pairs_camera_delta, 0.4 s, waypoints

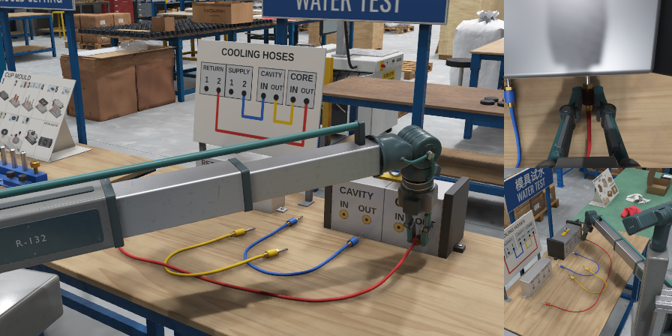R 366 150 1267, 15 85 51, 82 18 -54, 17. Base. Camera 610, -1 -95 -32

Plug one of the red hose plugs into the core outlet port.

position x=+16 y=-8 z=+22 rotation rx=+0.8 ry=+0.2 rz=-0.6 grip=-17 | base forward=+0 left=+0 turn_left=+0.0
